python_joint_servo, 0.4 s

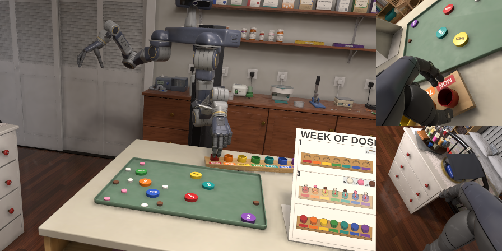R joints 80 78 -53 115 68 -100 36, 420 -370 1101, 0 0 -100, 97 -26 0, 96, tips 15 -12 123, 21 106 124, 4 106 125, -13 107 122, -28 104 102. L joints 38 -10 31 127 10 -82 -6, 212 481 857, 0 0 -100, -52 -86 0, 48, tips 15 -15 124, 23 -79 125, 7 -78 125, -10 -39 64, -21 -39 58. Torso joints 576. Base. Camera 1013 1368 1290, -57 -77 -27, -81 58 7
right.servo_j([1.391, 1.368, -0.928, 2.003, 1.180, -1.745, 0.633])
right.gripper.move(0.096)
right.move_thumb(0.015, -0.012, 0.123)
right.move_index(0.021, 0.106, 0.124)
right.move_middle(0.004, 0.106, 0.125)
right.move_ring(-0.013, 0.107, 0.122)
right.move_little(-0.028, 0.104, 0.102)
left.servo_j([0.655, -0.166, 0.546, 2.212, 0.172, -1.424, -0.108])
left.gripper.move(0.048)
left.move_thumb(0.015, -0.015, 0.124)
left.move_index(0.023, -0.079, 0.125)
left.move_middle(0.007, -0.078, 0.125)
left.move_ring(-0.010, -0.039, 0.064)
left.move_little(-0.021, -0.039, 0.058)
torso.move(0.576)
base.move(0.000, 0.000, 0.000)

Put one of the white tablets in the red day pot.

right.servo_j([1.392, 1.368, -0.927, 2.004, 1.181, -1.745, 0.633])
left.servo_j([0.660, -0.077, 0.573, 2.262, 0.157, -1.557, -0.141])
left.move_ring(-0.010, -0.040, 0.066)
